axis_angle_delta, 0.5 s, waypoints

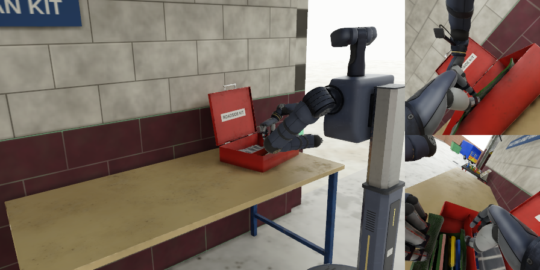R 596 -6 156, -11 29 -95, 13 95 27, 12, tips 15 28 124, 15 66 125, 7 43 74, -10 40 66, -21 39 60. L 513 -68 127, 71 14 -69, -70 12 -70, 0, tips 17 -37 126, 17 -51 126, 6 -45 62, -10 -43 56, -22 -42 51. Base. Camera -775 1375 697, 80 -54 -25, -56 -82 -4

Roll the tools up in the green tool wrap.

right position: 2.2 -3.9 -3.0; rotation: 0.31 -0.28 -0.91 16.8; index: 0.0 0.1 0.0; middle: 0.0 0.0 -0.1; ring: 0.0 0.0 0.0; little: 0.0 0.0 0.0
left position: 0.0 0.0 0.0; rotation: -0.39 0.10 -0.91 13.6; gripper: 0.0; thumb: 0.0 -2.4 -1.0; index: 0.5 2.2 -1.0; middle: 0.0 0.0 0.1; ring: 0.0 0.1 0.1; little: 0.0 0.0 0.0
base: 0.0 0.0 -0.1
